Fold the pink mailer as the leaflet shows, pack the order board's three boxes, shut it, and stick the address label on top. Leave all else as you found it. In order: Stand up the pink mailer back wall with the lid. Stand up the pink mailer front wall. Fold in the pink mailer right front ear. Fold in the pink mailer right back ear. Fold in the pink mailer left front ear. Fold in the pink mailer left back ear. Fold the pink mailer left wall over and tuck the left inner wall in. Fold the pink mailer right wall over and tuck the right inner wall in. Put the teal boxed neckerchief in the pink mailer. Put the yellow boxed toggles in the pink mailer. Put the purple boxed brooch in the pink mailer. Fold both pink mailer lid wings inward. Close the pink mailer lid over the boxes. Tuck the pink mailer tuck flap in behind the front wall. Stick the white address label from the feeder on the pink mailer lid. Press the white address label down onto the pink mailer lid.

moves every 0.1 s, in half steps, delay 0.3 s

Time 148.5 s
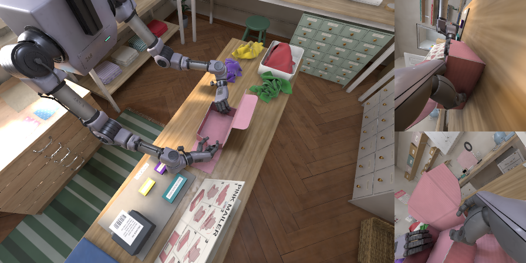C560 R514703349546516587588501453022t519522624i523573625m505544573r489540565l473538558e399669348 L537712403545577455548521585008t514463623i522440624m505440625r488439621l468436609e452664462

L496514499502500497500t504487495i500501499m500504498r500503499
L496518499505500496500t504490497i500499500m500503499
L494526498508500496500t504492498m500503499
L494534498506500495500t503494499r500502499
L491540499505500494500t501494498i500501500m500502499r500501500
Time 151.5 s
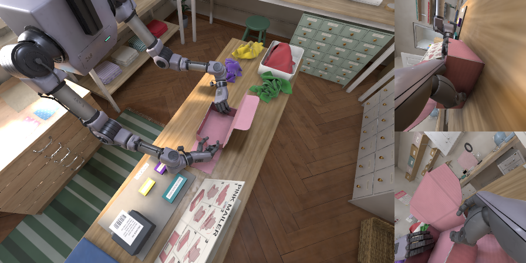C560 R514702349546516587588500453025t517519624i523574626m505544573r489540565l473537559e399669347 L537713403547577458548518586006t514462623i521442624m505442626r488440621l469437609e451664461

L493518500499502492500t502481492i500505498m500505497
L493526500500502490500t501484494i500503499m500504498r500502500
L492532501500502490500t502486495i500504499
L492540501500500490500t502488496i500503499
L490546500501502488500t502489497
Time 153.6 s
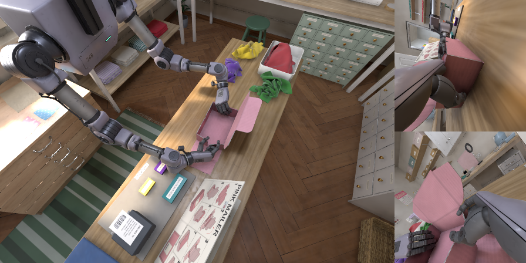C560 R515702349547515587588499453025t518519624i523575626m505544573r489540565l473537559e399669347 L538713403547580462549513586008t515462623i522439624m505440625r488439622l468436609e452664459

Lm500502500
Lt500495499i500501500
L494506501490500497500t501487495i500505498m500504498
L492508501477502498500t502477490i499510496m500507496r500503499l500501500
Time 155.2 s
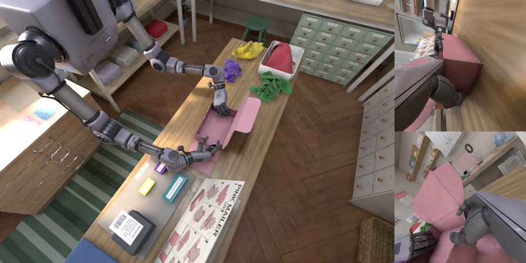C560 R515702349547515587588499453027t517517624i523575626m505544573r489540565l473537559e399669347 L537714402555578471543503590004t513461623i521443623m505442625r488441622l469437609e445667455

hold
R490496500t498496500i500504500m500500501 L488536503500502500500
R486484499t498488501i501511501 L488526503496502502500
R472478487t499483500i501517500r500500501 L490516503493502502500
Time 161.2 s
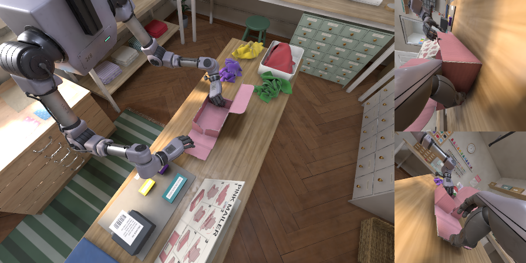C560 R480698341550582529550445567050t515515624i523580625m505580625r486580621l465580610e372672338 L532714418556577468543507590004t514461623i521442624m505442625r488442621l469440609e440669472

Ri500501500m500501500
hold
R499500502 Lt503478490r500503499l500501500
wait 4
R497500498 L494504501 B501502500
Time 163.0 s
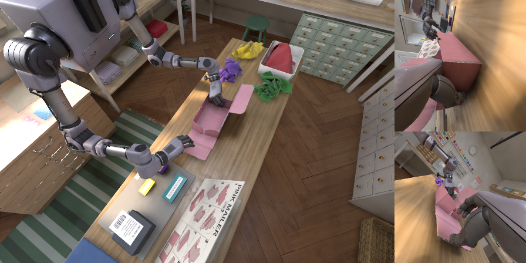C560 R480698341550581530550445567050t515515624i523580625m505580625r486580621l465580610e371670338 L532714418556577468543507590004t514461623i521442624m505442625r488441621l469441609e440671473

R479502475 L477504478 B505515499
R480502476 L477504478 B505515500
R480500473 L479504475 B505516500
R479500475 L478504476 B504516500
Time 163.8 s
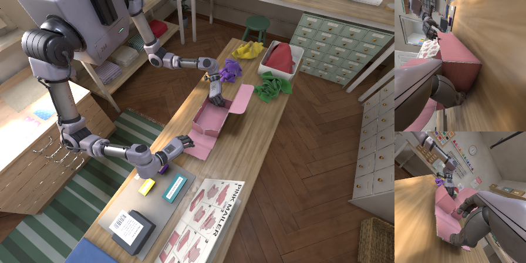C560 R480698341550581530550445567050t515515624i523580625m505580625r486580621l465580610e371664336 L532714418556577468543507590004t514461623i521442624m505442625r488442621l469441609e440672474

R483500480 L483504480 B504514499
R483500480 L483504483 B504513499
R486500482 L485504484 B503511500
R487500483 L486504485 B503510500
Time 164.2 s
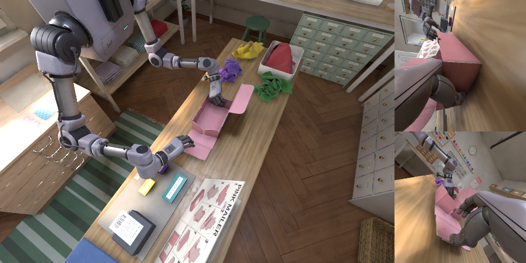C560 R480698341550581530550445567050t515515624i523580625m505580625r486580621l465580610e372660336 L532714418556577468543507590004t513461623i521442624m505442625r488442621l469441609e441673474

R486500485 L487504488 B503509500
R491500489 L491504491 B502507500
R493502490 L492504494 B501506500
R493502492 L494504495 B501504500
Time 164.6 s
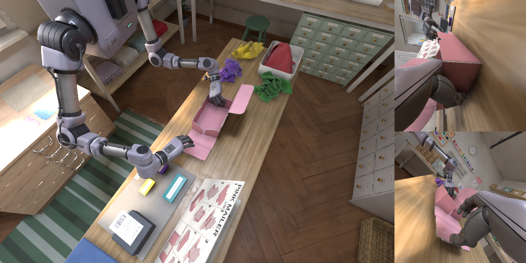C560 R480698341550581530550445567050t515515624i523580625m505580625r486580621l465580610e372656336 L532714418556577468543507590004t513461623i521442623m505442625r488442621l469441609e441672474

L496504499 B501503500
hold
R498500499
hold
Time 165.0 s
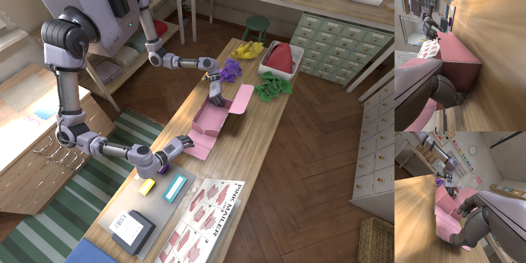C560 R480698341550581530550445567050t515515624i523580625m505580625r486580621l465580610e373655336 L532714418556577468543507590004t513461623i521442623m505442625r488442621l469441609e441672474

hold
hold
R506522495500498500500 L500500500500500500500
R514544491500494500500
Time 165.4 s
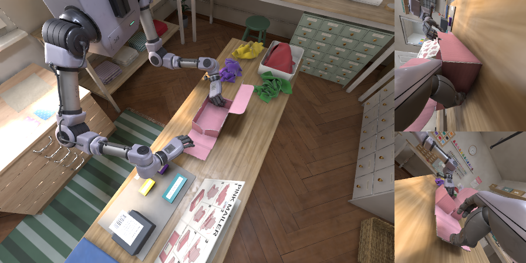C560 R480698341550581530550445567050t515515624i523580625m505580625r486580621l465580610e373654336 L532714418556577468543507590004t513461623i521442623m505442625r488442621l469441609e441672474

R520554490500492500500
R521548495499492502500 L500500503
R523530522
R527510547 Lt501485494i499507498m500507497r500502499l500501500
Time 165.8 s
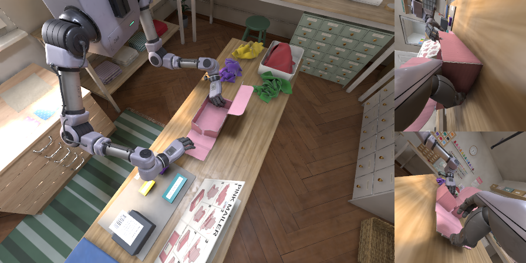C560 R482704340549581531548445568050t515515624i523580625m505580625r486580621l465580610e380659340 L532714418555577468543507590004t513461623i521442623m505442625r488441622l469441609e441672474

R519494541 L499502502503502500500t501484494
R512482521 L498506499506504499500t501486495
R512468507 L498508496507504500500t501484494l500501500
R519458509 L498510496506504502500t502480492i499508497m500507497l500501500
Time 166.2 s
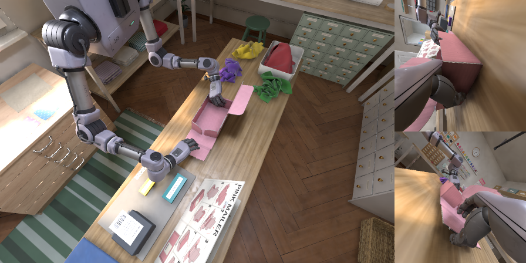C560 R487709344548582532546446570051t515514624i523580625m505580625r486580621l465580610e386662345 L532714418555577468543506590004t513461623i521442624m505442625r488441622l469441609e441672474

R527444517 Lt502477490i499510496m500508496l500501500
R532436528 Lt503476489l500502500
R535430543
R537432552
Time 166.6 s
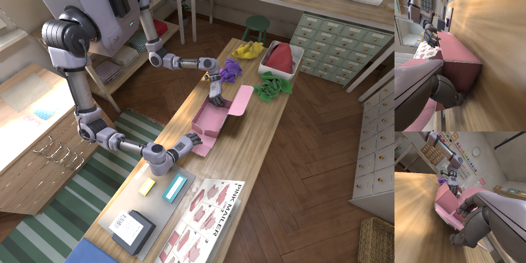C560 R490703347548582532546446570051t515514624i523580625m505580625r486580621l465580610e386663346 L532714418555578470545503589004t513462623i521443624m505443625r488442621l470442609e442671472

R523456537t500502500
R509484514t500504500
L495510496503500500500
R498500499t500504500
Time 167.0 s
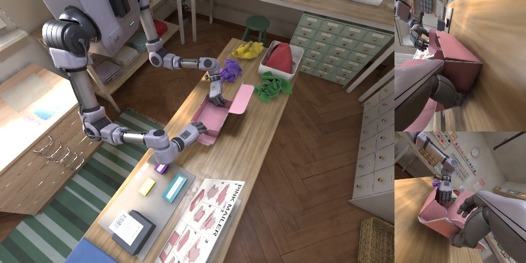C560 R497689355548582532546446570053t515512624i523580625m505580625r486580621l465580610e390665350 L532714418555578470545503589004t514462623i521443624m505443624r488443621l470444609e442671472

hold
R501496506
R521470543493500502500t500503500
R540446581489500505500
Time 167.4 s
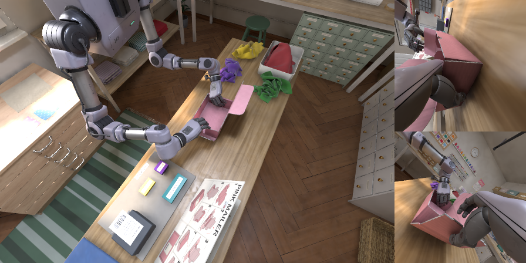C560 R499687357548582532546446570052t515513625i523580625m505580625r486580621l465580610e391666351 L532714418555578470545502589004t514462623i521443623m505443624r488443621l470444609e442671472

R544456592
R538484580
R530510564 L497510498
R524524552t500502499
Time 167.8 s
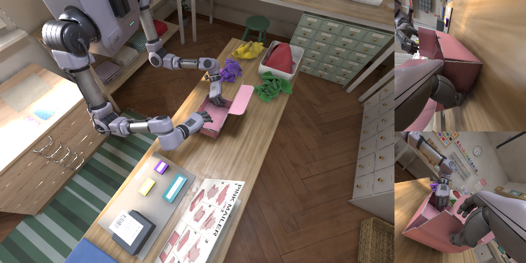C560 R503681366546584529547449572051t515514625i523580625m505580625r486580621l465580610e398670361 L532714418555578470545502589004t514462623i521443623m505443624r488443621l470444609e442671472

R516536539503500500500
R512540528504500498500
R504528515t501504500
Lt502476489m500507497r500503499l500502499
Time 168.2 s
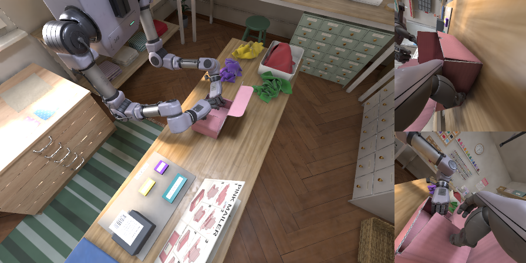C560 R511682382546584528547450572052t514513624i523580625m505580625r486580621l465580610e409673383 L532714418555578471545502589004t513462623i521443623m505443624r488442621l470443609e441671472

hold
hold
R490486480504502498500t501501500
R478470459507502498500t501500500
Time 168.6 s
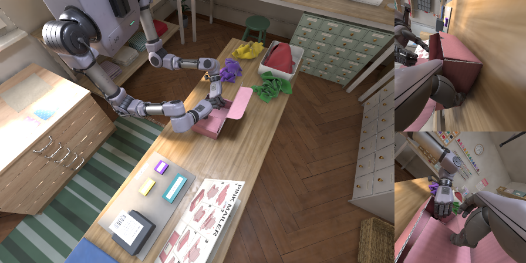C560 R512687385547584529547449572049t514516624i523580625m505580625r486580621l465580610e409673385 L532714418555578471545501589004t513462623i521443623m505443624r488442621l470443609e441671471

R467472436
R463480426503500500500t501498501
R458488415t501498501
R456494408501500498500t501498501
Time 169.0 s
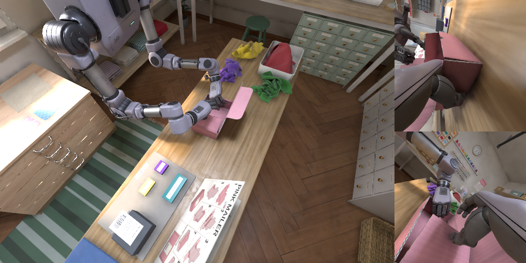C560 R510684381548582530547447570047t515518624i523580625m505580625r486580621l465580610e406673379 L532714418555578471545501589004t513462623i521443623m505443625r488442621l470443609e441671471

R454504404
R452510400t500499500
R452518403t499500499
R454528410
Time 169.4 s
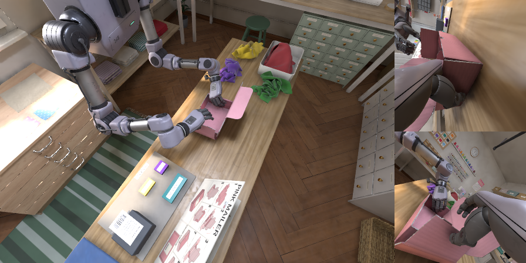C560 R501681363548582531547446570050t516515625i523580625m505580625r486580621l465580610e394668356 L532714418555578471545501589004t513462623i521443623m505443625r488442621l470443609e441671471

R457542419500506503500
R464550434498512506500
R479536465499510504500
hold
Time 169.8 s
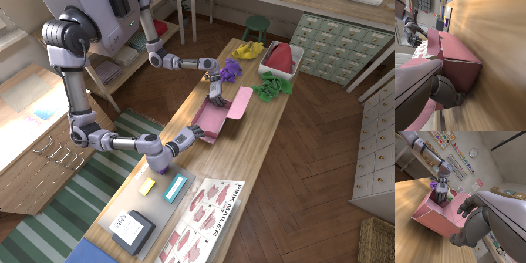C560 R491684343549582532547445570051t515514624i523580625m505580625r486580621l465580610e383656336 L532714418555578471545501589004t513462623i521443623m505443625r488442621l470443609e442671471

R498502499
hold
R500506503
R507532515498498496500 Lt504476489
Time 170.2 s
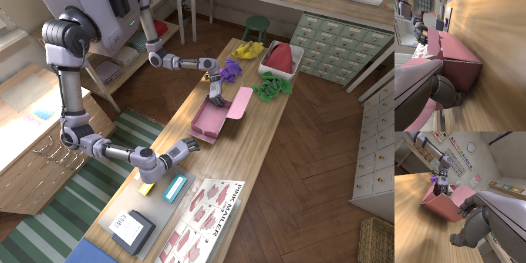C560 R486691333548583529552446566051t515514624i523580625m505580625r486580621l465580610e379653333 L532714418555578471545501589004t513462623i521443623m505443625r488442621l470443609e442671471

R513556529498496493500
R519540541497498490500
R523508547494496491500
R529482558488490496500
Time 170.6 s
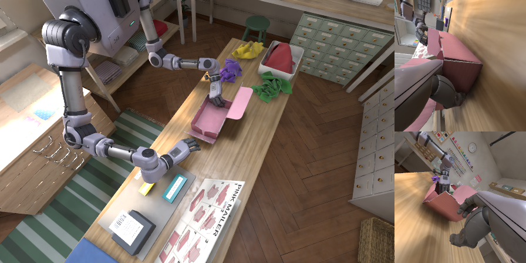C560 R488698337550582528550446568051t515514624i523580625m505580625r486580621l465580610e382657338 L532714418555578471545501589004t513462623i521443623m505443625r488442621l470443609e441671471

R537468572486486499500m500499500
R541468577482486504500
R539474573478488506500
R534480565476492510500
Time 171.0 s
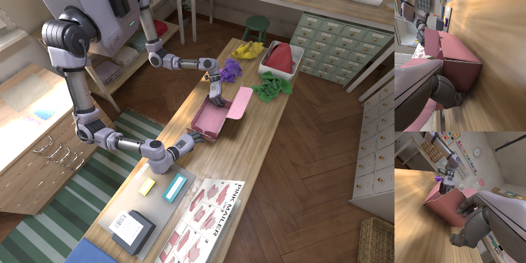C560 R495696349552582526543449575050t515514624i523580625m505580625r486580621l465580610e387664347 L532714418555578471545501589004t513462623i521443623m505443625r488442621l470443609e442671471

R528488557475498511500
R522498548477500511500
R518510543480500510500
R517524535484500508500
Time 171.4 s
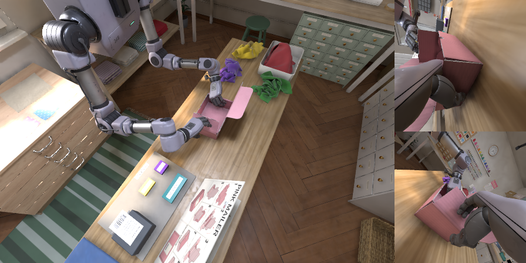C560 R501692361546587516540463584050t515514624i523579625m505579625r486580621l465580610e397670360 L532714418555578471545501589004t513462623i521443623m505443625r488442621l470443609e442671471

R515538531488500506500
R507548520492500504500i500504501
R502550511495500504500
R499550504495500504500
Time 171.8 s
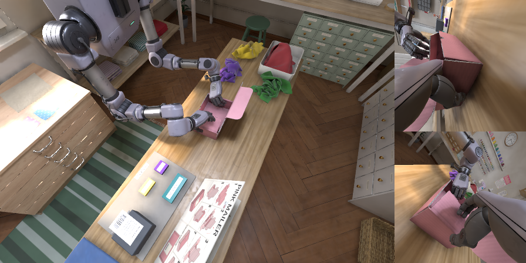C560 R506696370540592503543478588049t515514624i523577625m505579625r486580621l465580610e409673381 L532714418555578471545501589004t513462623i521443623m505443625r488442621l470443609e442671471

R499546502i500501500
R499528502497500500500
Ri500499500
R497504500i500498500
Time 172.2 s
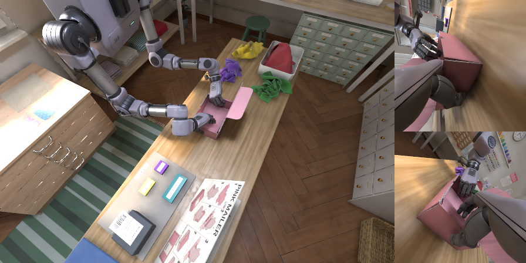C560 R506705372538592501543482588051t515514624i524581626m505579625r486580621l465580610e410673385 L532714418555578471545501589004t513462623i521443623m505443625r488442621l470443609e441671471

hold
R498502499i500497500
Rt500502501i500500499m500498500r500498500l500499500
R500506497494498495500t500505501m500495500r500495500l501496500
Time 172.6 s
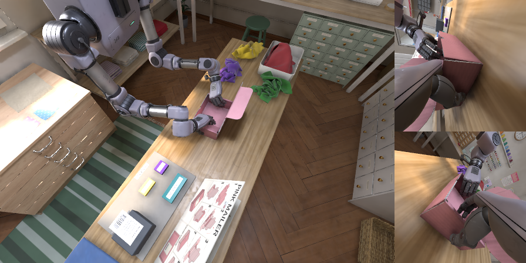C560 R506707372538592500543482589051t515514624i524582626m505579625r486580621l465580610e410673386 L532714418555578471545501589004t513462623i521443623m505443625r488442621l470443609e441671471

R501512496485498489500t500505500m500495500
R502514494482496487500t500505500i500500501m500500499r500495500l501496500
R504514495482496487500t500505500m500501500r500495500l501496500
R504514495484496488500t500507498i500495500m500497499r500498500
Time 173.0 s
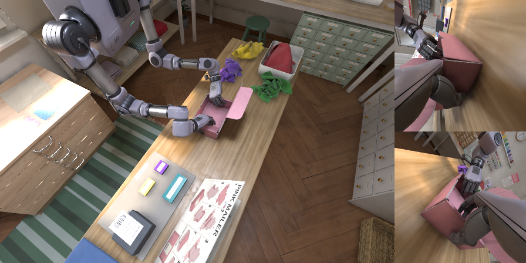C560 R507708372540591498542484589047t515517625i524582625m505577626r487577621l466578610e409673386 L532714418555578471545501589004t513462623i521443623m505443625r488442621l470443609e441671471

R501514496484496488500t500506499l500499500
R499512494484498488500t501506499i500494500m500496500l500499500
R496508495485500489500t501506499i500495500m500497500r500499500
R495506494487502491500t501507499i500494500m500497500r500498500l500498500
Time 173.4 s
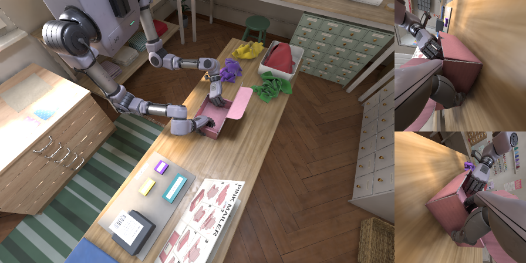C560 R508711370550585487537492592040t515523624i524581625m505575625r487573621l466573610e407673391 L532714418555578471545501589004t513462623i521443623m505443625r488442621l470443609e442671471

R495506494487502491500t500508498i500493499m500496499r500497500l500498500
Rt500507498i499492499m500495499l501497500
R498502496497500498500t500507499i500492499m500495499r500498500
R496502495t501508498m500495499r500498500l500498500
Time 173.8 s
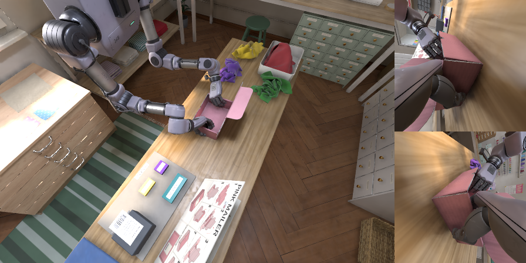C560 R507712369556580479538498593032t516528623i523577625m505572625r487571621l467572610e404674393 L532714418555578471545501589004t513462623i521443623m505443625r488442621l470443609e442671471

R496502495t501509498i500494499m500496499r500498500l500498500 Lr500503499l501501500
R496500495507500498500t501510498i500492499m500494499r500497500l501497500
R496500495516500495500 Lm500507497l502502500
R496500495520500493500t501511497i499491498m500493498 Ll502502499
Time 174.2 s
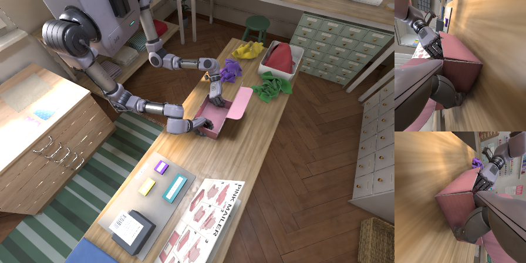C560 R507712368557579477538500593024t515532622i523573625m505569624r487569621l467569610e403674394 L532714418555578471545501589004t513462623i521443623m505443625r488442621l470443609e442671471

R496500495521500491500t502513496i499490498m500492498r500498500l500498500 Ll502503499
R496500495521500491500t502513496i499490498m500491498 Ll502503499
R496500495520500493500t503514495i499490498m500490497 Ll502502500
Rt503516495i499489498m500489496r500496499l500499500 Ll502502500
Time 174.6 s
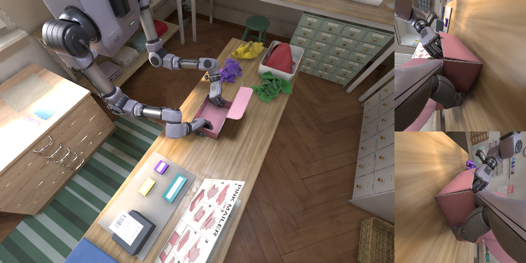C560 R507712368561578486537488592021t514534623i523571625m505568625r488566621l468567610e400674389 L532714418555578471545501589004t513462623i521443623m505443625r488442621l470443609e442671471

R498500496504500498500t504517495m500488496l500499500 Ll502502499
Rt504518494i499488497m500488495 Ll502502499
R498500499t504519493i499487496m500487495r500495498l500498500 Ll502502499
Rt504520492m500486494 Ll502502500
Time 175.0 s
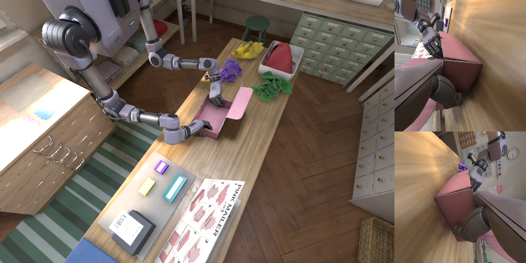C560 R507712367564577494537476590019t514534623i523570625m505568626r488566622l468565610e397674382 L532714418555578471545501589004t513462623i521443623m505443625r488442621l470443610e442671471

R498500499500500500500t504518494i499488497m500489496r500496499 Ll502502500
R500502500488500506500t504512497i500492499m500491497r500497499l500498500 Ll502502499
R500502503475500511500t503508498i500495499m500492497r500498499 Ll502502499
R501504506469500512500t503504499i500496499m500493497 Ll502502499
